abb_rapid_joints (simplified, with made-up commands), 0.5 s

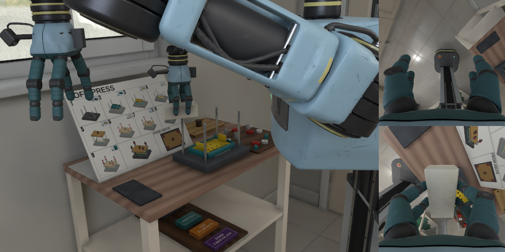R joints 68 94 -63 124 -85 94 -78, 360 -381 209, 0 1 -100, 32 -95 -1, 44, tips 19 -30 131, 19 30 131, -19 31 131, -19 -30 131. L joints 119 24 -99 80 -65 97 -34, 495 87 347, 0 0 -100, 0 -100 0, 112, tips 19 66 131, 19 -66 131, -19 -66 131, -19 66 131. Torso joints 689. Base. Camera 214 658 489, 11 -95 -31, -99 -10 -3
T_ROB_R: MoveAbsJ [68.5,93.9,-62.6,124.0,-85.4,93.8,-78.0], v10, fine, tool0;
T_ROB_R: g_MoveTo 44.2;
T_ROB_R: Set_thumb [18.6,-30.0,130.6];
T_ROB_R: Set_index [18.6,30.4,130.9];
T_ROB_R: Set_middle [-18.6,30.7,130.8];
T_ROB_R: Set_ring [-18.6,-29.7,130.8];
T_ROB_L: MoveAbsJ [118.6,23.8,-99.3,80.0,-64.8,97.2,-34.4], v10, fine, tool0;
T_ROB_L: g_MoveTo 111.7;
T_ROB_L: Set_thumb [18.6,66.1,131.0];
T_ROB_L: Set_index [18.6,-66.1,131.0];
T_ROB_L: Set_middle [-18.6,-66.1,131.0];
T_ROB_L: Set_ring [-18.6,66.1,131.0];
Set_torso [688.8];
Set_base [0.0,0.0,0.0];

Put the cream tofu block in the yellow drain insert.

T_ROB_R: MoveAbsJ [72.4,114.9,-68.4,125.3,-81.0,90.3,-120.6], v200, fine, tool0;
T_ROB_R: g_MoveTo 29.5;
T_ROB_R: Set_thumb [18.6,-25.9,130.2];
T_ROB_R: Set_index [18.6,24.4,129.9];
T_ROB_R: Set_middle [-18.6,24.7,129.8];
T_ROB_R: Set_ring [-18.6,-22.2,129.4];
T_ROB_L: MoveAbsJ [118.5,23.8,-99.4,80.0,-64.9,97.1,-34.5], v10, fine, tool0;
